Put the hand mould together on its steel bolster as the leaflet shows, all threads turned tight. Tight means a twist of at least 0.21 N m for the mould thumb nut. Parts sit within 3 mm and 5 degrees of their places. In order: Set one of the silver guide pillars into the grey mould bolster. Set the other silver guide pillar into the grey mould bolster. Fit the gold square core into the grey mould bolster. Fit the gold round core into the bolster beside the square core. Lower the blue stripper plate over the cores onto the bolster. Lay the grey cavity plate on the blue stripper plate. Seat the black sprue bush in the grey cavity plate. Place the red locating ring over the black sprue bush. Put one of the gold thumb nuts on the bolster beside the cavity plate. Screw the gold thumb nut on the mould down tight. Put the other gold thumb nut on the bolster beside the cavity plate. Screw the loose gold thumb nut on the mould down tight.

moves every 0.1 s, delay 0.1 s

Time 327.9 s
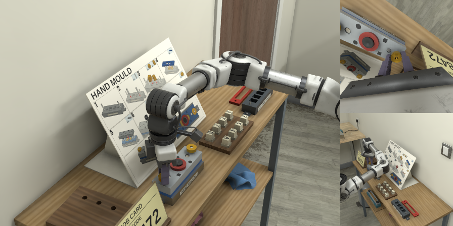C533 R492704481500600500499500400028e544660554

R500501500500555500500
R500501500500555500500
R500501500500555500500
R500501501500555500500
R500501501500555500500
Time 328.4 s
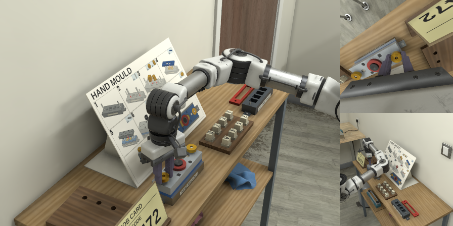C533 R492704481500600500414500448028e544658555

R500501500500556499500
R500501500500556499500e500497499
R500501500500555500500
R500501500500555500500
R500501500500555500500
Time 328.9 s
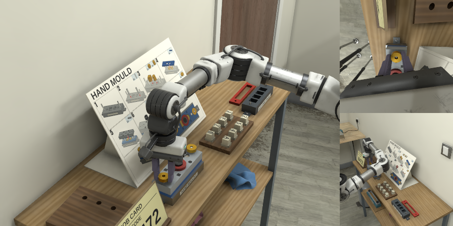C533 R492704481500600500412500547027e545655555

R500501500500555500500
R500501500500555500500
R500501500500555500500
R500501500500555499500
R500501500500556499500e500496498
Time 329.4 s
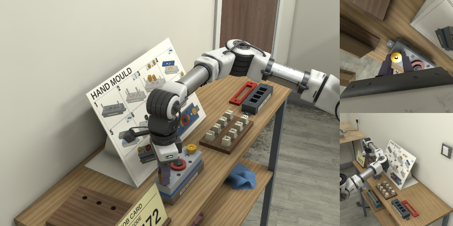C533 R492704481500600500494500600027e546651554

R500501500500556500500
R500501500501555500500
R500501500501555500500
R500501500500555500500
R500501500500555500500
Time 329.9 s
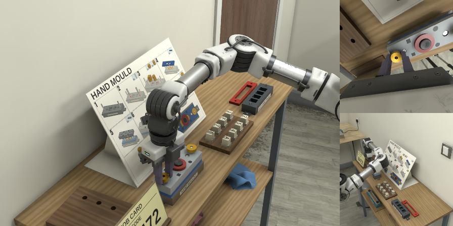C533 R492704481500600500582500557027e547647554

R500501500500555500500
R500501500500551500500
R500501500500533500500
hold
hold
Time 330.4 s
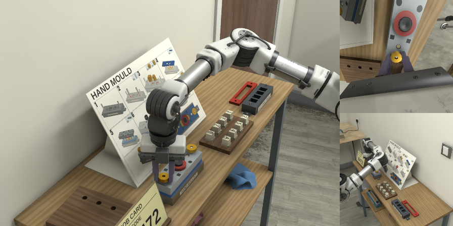C533 R492704481500600500600500490027e548642553

hold
R500501500500501500512
R500501500500499499500
R500501500500479500500
R500501500500456500500
R500501500500445500500
